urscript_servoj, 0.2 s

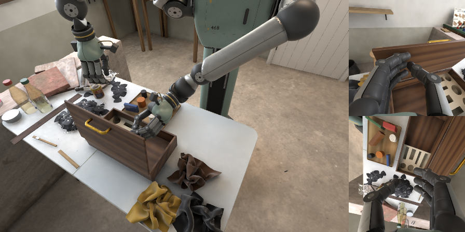R joints 150 49 -146 96 -84 36 115, 494 -423 340, -4 2 -100, 100 8 -4, 30, tips 0 -25 145, 23 23 147, 0 23 147, -23 23 147. L joints 104 -9 -126 87 -10 -46 -133, 646 -260 238, 77 -57 -30, -59 -81 0, 0, tips 0 9 145, 23 -2 145, 0 -6 147, -23 -2 146. Torso joints 683. Base. Camera 978 -32 729, -65 -18 -74, -22 97 -4
servoj([2.6114, 0.8569, -2.5475, 1.6688, -1.4654, 0.6203, 2.0083]) # right
rq_move(194) # right
set_thumb([0.000, -0.025, 0.145]) # right
set_index([0.023, 0.023, 0.147]) # right
set_middle([0.000, 0.023, 0.147]) # right
set_ring([-0.023, 0.023, 0.147]) # right
servoj([1.8144, -0.1527, -2.2008, 1.5177, -0.1666, -0.7964, -2.3228]) # left
rq_move(255) # left
set_thumb([0.000, 0.009, 0.145]) # left
set_index([0.023, -0.002, 0.145]) # left
set_middle([0.000, -0.006, 0.147]) # left
set_ring([-0.023, -0.002, 0.146]) # left
set_torso([0.683])
set_base([0.000, 0.000, 0.0000])

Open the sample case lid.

rq_move(195) # right
set_thumb([0.000, -0.025, 0.144]) # right
set_index([0.023, 0.024, 0.146]) # right
set_middle([0.000, 0.024, 0.146]) # right
servoj([1.8143, -0.1529, -2.2012, 1.5141, -0.1659, -0.7929, -2.3233]) # left
set_thumb([0.000, 0.006, 0.144]) # left
set_index([0.023, -0.002, 0.146]) # left
set_middle([0.000, -0.003, 0.146]) # left
set_base([0.000, 0.000, 0.0002])
